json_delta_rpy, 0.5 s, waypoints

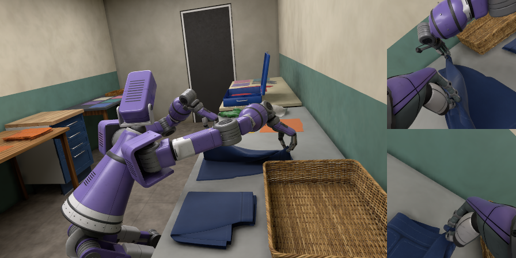R 731 -324 95, -1 0 -100, 58 -81 -1, 0, tips 15 40 123, 22 54 125, 5 54 126, -13 48 121. L 497 -43 177, 0 0 -100, -69 72 0, 0, tips 13 -46 122, 28 -50 124, 4 -57 126, -12 -48 122. Base. Camera -291 -1128 608, 51 81 -28, 82 -56 -12

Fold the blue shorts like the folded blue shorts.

{"right": {"position": {"x": 9.6, "y": 6.6, "z": 16.2}, "rotation": {"roll": 2.5, "pitch": -3.0, "yaw": 0.9}, "thumb": {"thumb_x": 2.0, "thumb_y": 15.9, "thumb_z": -6.1}, "index": {"index_x": -1.8, "index_y": -11.7, "index_z": -5.0}, "middle": {"middle_x": 0.0, "middle_y": -6.2, "middle_z": -3.2}, "ring": {"ring_x": 0.1, "ring_y": 0.6, "ring_z": 0.6}}, "left": {"position": {"x": 1.7, "y": 5.8, "z": 6.4}, "rotation": {"roll": 1.9, "pitch": -2.1, "yaw": 0.0}, "thumb": {"thumb_x": 6.0, "thumb_y": -25.9, "thumb_z": -14.0}, "index": {"index_x": -8.0, "index_y": 13.6, "index_z": -7.2}, "middle": {"middle_x": 1.2, "middle_y": 12.6, "middle_z": -6.0}, "ring": {"ring_x": 0.0, "ring_y": -0.4, "ring_z": 0.0}}}
